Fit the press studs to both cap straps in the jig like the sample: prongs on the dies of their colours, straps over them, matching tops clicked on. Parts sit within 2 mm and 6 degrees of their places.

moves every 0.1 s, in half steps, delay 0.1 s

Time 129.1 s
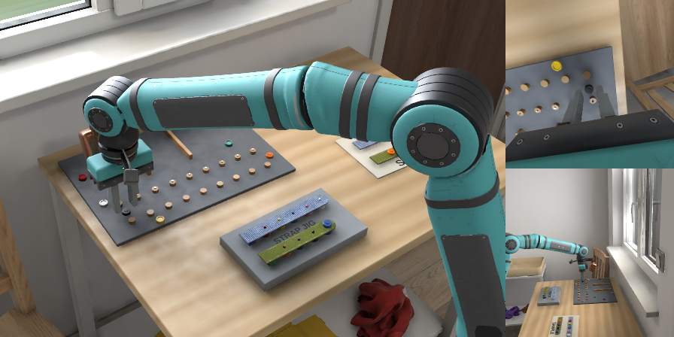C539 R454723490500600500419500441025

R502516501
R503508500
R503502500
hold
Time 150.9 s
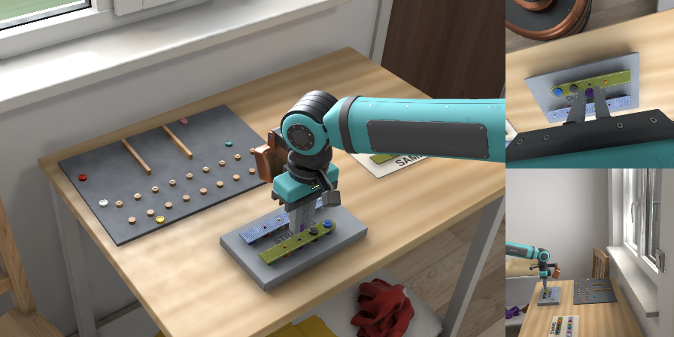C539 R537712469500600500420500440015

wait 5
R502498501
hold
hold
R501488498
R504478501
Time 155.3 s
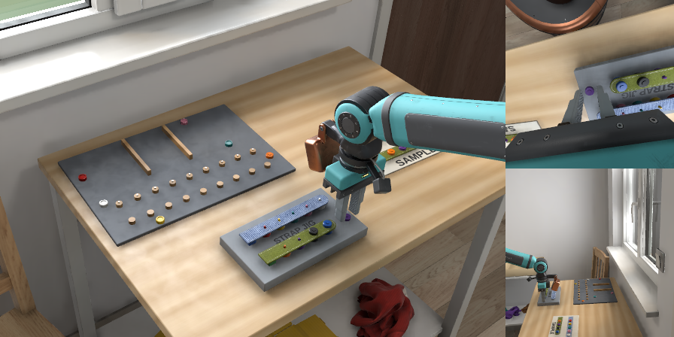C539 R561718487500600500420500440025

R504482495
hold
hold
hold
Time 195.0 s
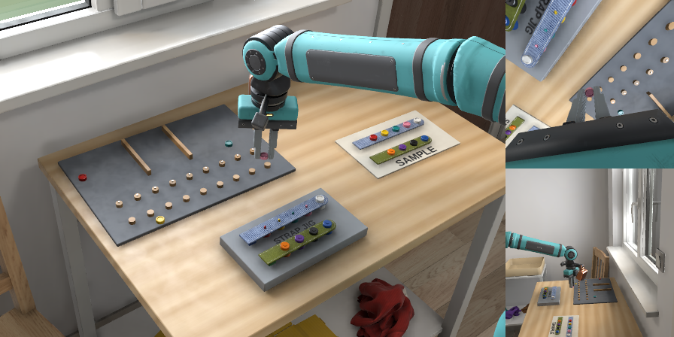C539 R522707513499600500400499493015

R578504412500452500500
R574506416500452500500
R567510424500452500500
R555516436500452500500
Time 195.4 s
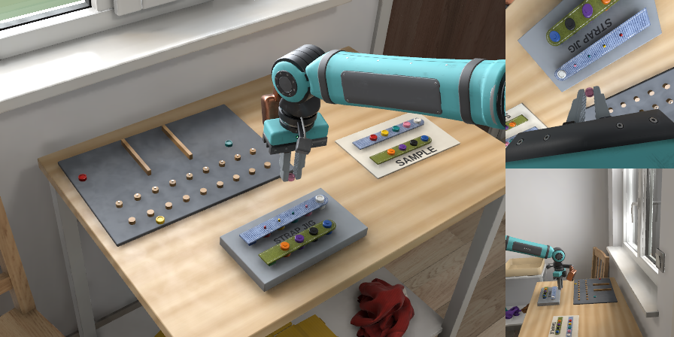C539 R536708497500600501407500462015

R540518454498456499500
R526520470498462499500
R513516485500474500500
R507508493500486500500
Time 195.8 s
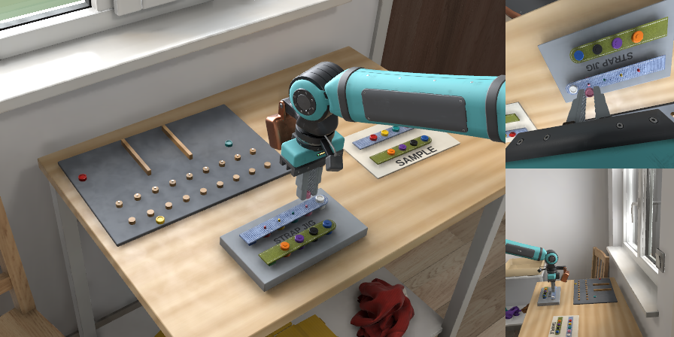C539 R541711491500600500418500443015

hold
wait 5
R500500500
hold
hold
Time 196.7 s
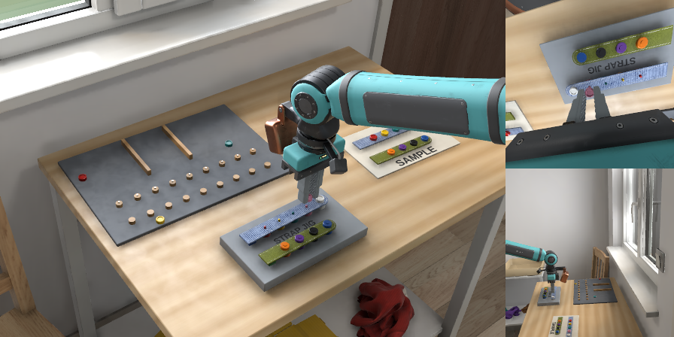C539 R542712490500600500420500440015

hold
hold
R503502500
R502508501
R502516501
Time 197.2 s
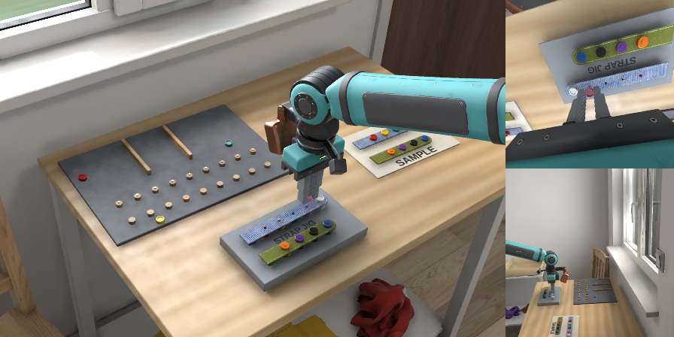C539 R542713491500600500420500440015

R501522498
R501520498
R501516498
R500514500
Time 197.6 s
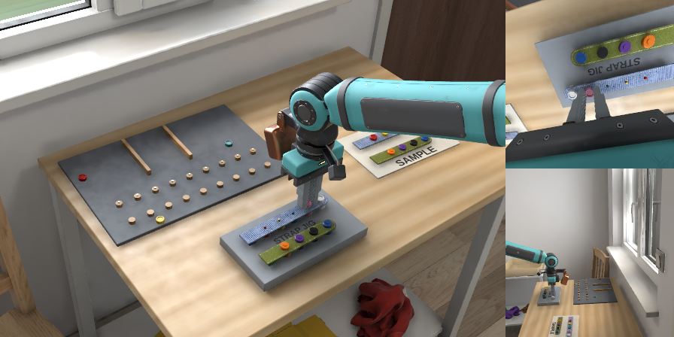C539 R542717491500600500420500440015

R501516498
R501516498
R501520498
R501522498
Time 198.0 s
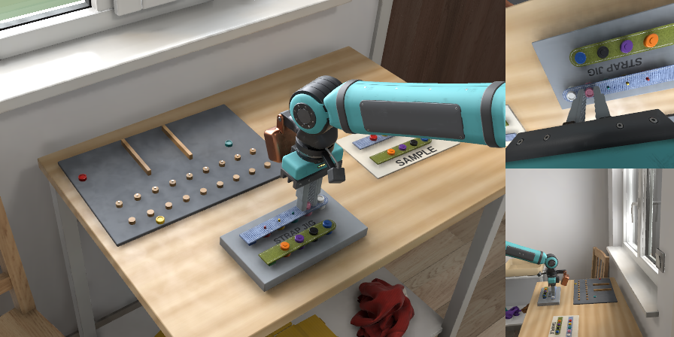C539 R542718491500600500420500440015

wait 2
R501512498
R502502497
R502496497
R502490497
hold
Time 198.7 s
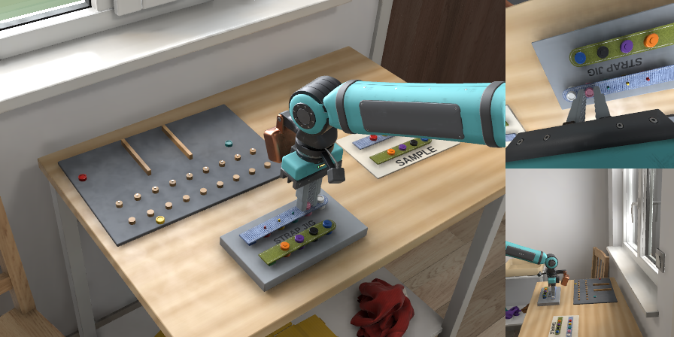C539 R542717491500600500420500440015

hold
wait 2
R503500500
R503504500
hold
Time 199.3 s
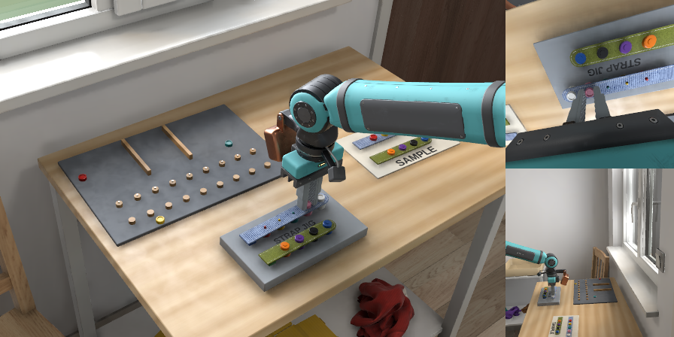C539 R542717491500600500420500440015

R501502498500500500510
R501498498500500500506
hold
hold
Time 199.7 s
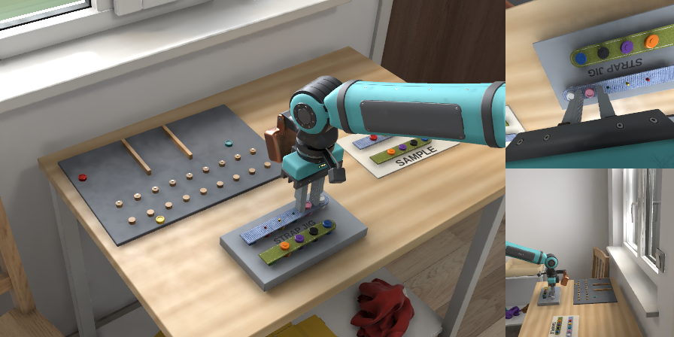C539 R542717491500600500420500440021

hold
R500488500
R500476500
R494460508
R484450521
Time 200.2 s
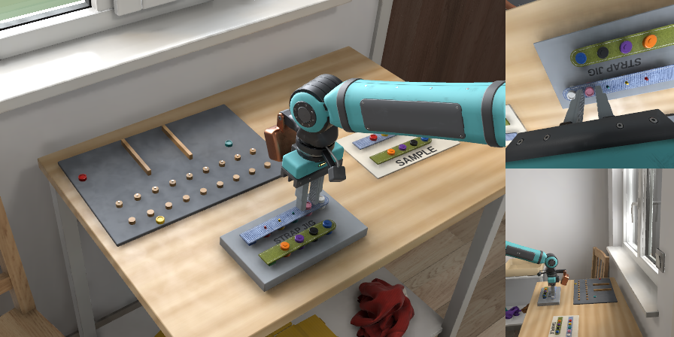C539 R542716491500600500420500440021

R467452548
R449462572
R436476592
R430486600500500500503
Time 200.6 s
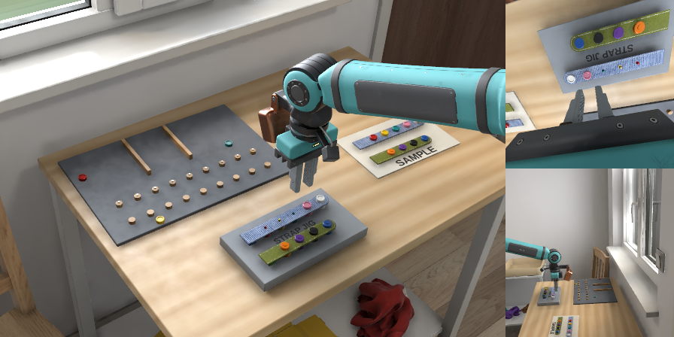C539 R536708499500600500420500440021

R430492605
R427494605
R427498605
R427500605
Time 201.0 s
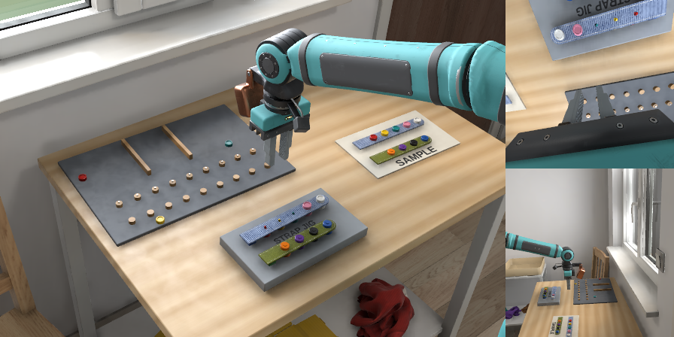C539 R524707516500600500420500440024

R428506606
R428512603
R432522599
R436532589
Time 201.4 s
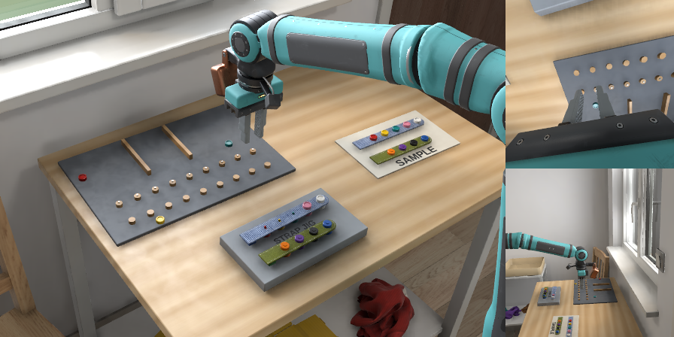C539 R511708534500600499420500440024

R450542570
R466548549
R481542528
R490532513
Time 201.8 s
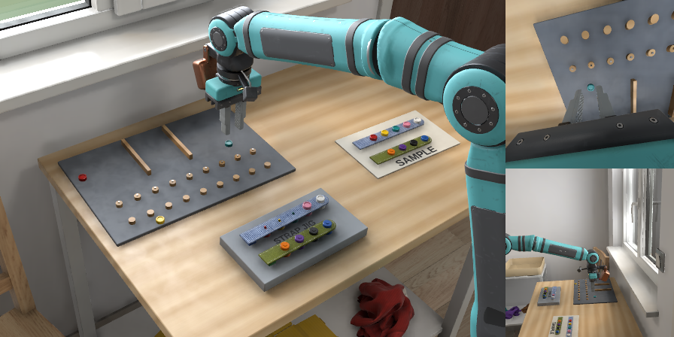C539 R503716546500600499420500440024

R498518503
hold
hold
R501498498
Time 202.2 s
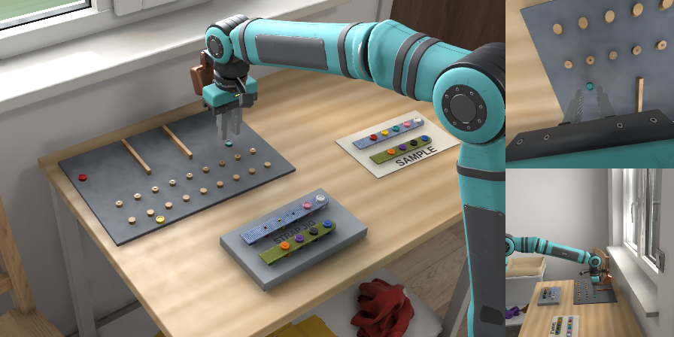C539 R503719547500600500420500440024

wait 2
R500506497
R500514497
R500524497
R501526498
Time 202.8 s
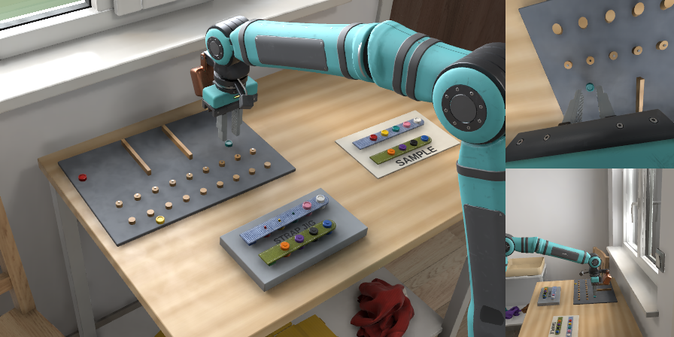C539 R502721547500600500420500440024

R501522498
R501516498
hold
hold
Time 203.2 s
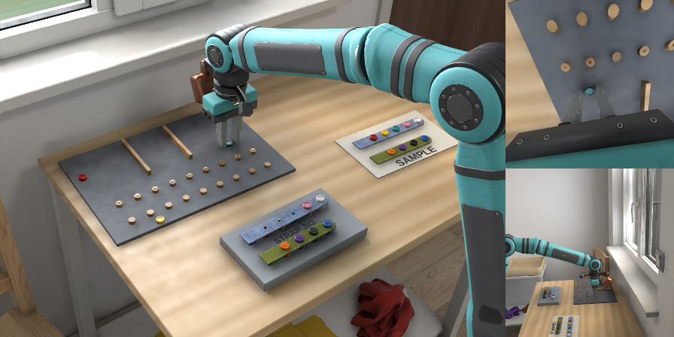C539 R502725547500600500420500440024

hold
hold
R501498498500500500475
hold
hold
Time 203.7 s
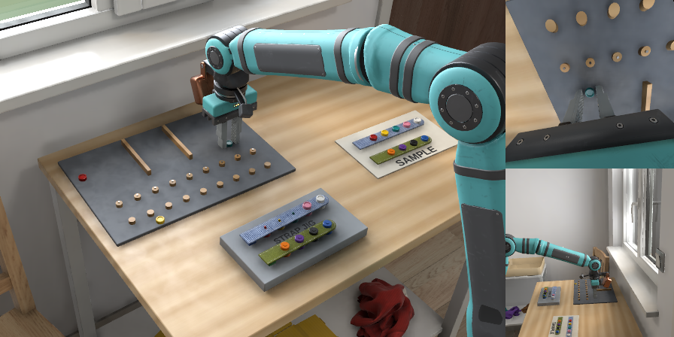C539 R502725547500600500420500440016

hold
R500492497
R500482497
R501464496
R505446494
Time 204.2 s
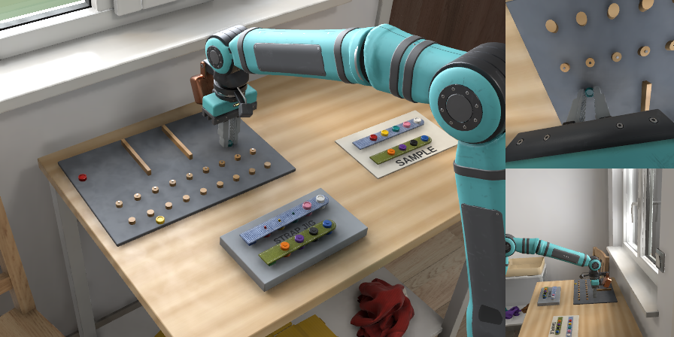C539 R502724547500600500420500440015

R512430477
R525422453
R539428427
R550442405
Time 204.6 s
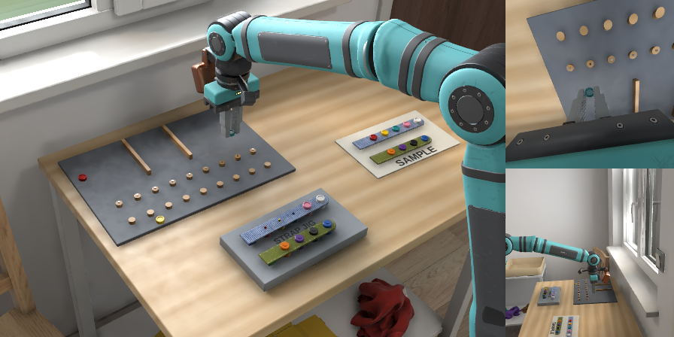C539 R504715544500600500420500440015

R558462391
R561478384
R564490381
R564494381
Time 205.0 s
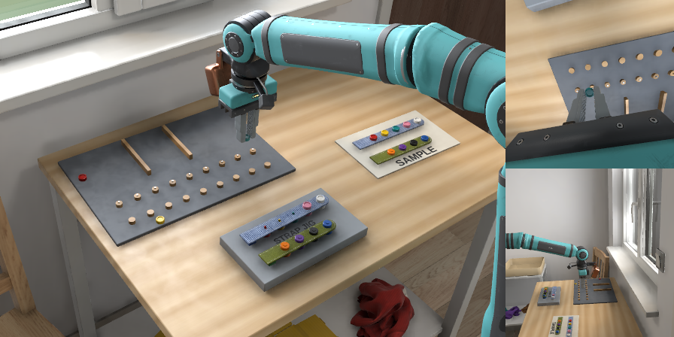C539 R514707525500600500420500440015

R564498381
R562500379
R561504384
R559506387
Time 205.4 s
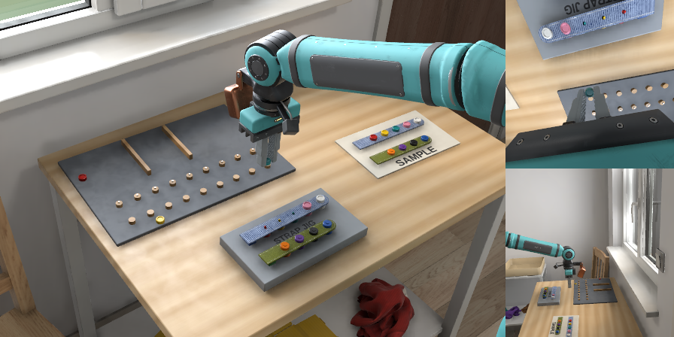C539 R524707505500600500420500440015

R554510401
R546516415
R534520438
R523520460
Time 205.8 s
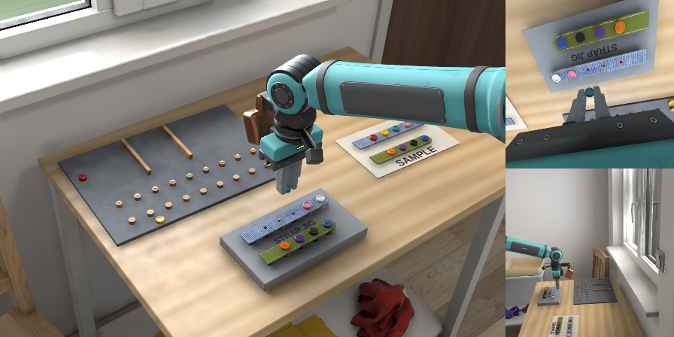C539 R533709489500600500420500440015

R513516480
hold
R502502497
hold
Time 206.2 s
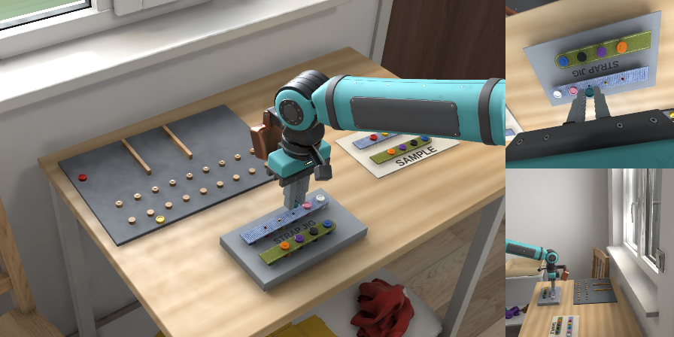C539 R535712486500600500420500440015

hold
R500502500
R500508500
R500516500
R500522500
